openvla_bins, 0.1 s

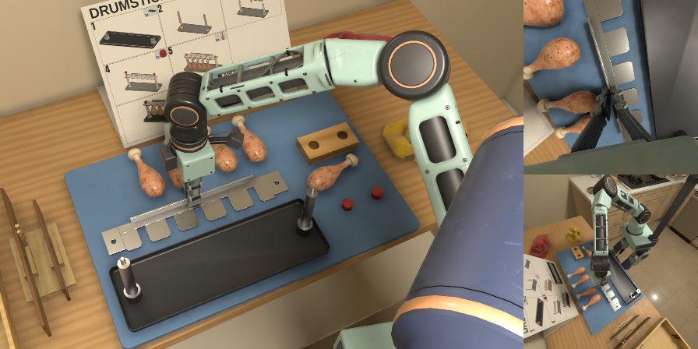R -136 40 1171, -7 56 82, 42 76 -49, 3. Base. Camera 1037, 6 -56 -82

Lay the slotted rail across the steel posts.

129 127 126 128 128 128 0 128 128 128
